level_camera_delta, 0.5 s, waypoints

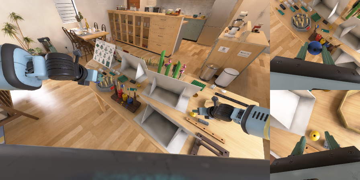R 474 590 360, 3 84 54, 100 0 -7, 60. L -209 308 390, 12 74 66, 99 0 -17, 42. Base. Head 3 45. Camera 671, 0 71 70, 100 0 0

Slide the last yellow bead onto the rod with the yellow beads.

R493564514500485500454 L500501501500500500490 B500500500 E500499
